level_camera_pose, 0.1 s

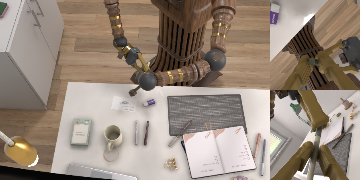R -9 1294 790, 60 2 -80, -33 91 -23, 8. L -13 1271 735, -6 83 56, -84 -35 42, 11. Camera 1484, -4 88 47, 100 5 0
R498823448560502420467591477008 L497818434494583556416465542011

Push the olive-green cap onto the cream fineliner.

R498823447560502420466591477000 L497819435494583556417465543006
